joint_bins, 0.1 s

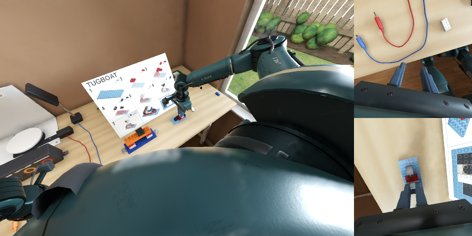R joints 81 61 -112 101 -101 62 -44, 413 -321 818, -1 0 -100, 100 -3 -1, 13. L joints 94 58 -125 133 70 -65 -133, 298 218 869, -1 -1 -100, -52 -85 1, 38. Torso joints 430. Base. Head -37 54. Camera 88 -45 1349, 47 -36 -80, -61 -79 0

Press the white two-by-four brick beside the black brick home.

125 128 128 125 130 124 124 30 128 127 128 127 129 128 128 87 128 128 128 128 128 128
